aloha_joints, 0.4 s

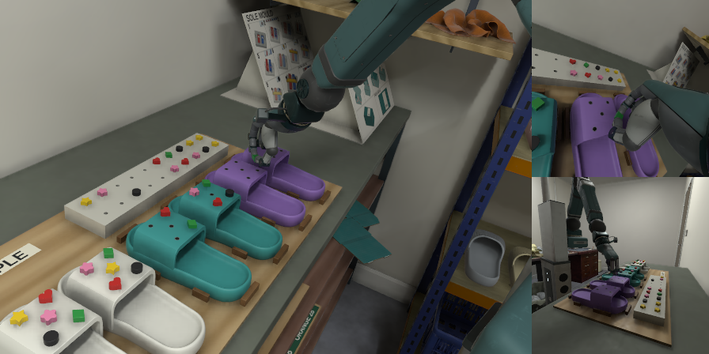R joints 106 45 99 -3 10, -90 -612 94, 9 -7 -99, -40 -92 2, 3, tips 18 33 106, 19 57 108, 6 45 64. Torso joints 705. Base. Camera 496 -75 518, -66 -57 -50, -71 68 16
[1.844, 0.791, 1.720, -0.047, 0.175, 0.03, 0.018, 0.033, 0.106, 0.019, 0.057, 0.108, 0.006, 0.045, 0.064, 0.705, 0.000, 0.000, 0.000]

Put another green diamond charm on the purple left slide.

[1.867, 0.784, 1.737, -0.051, 0.168, 0.00, 0.018, 0.034, 0.105, 0.020, 0.053, 0.106, 0.006, 0.045, 0.064, 0.705, 0.000, 0.000, 0.000]
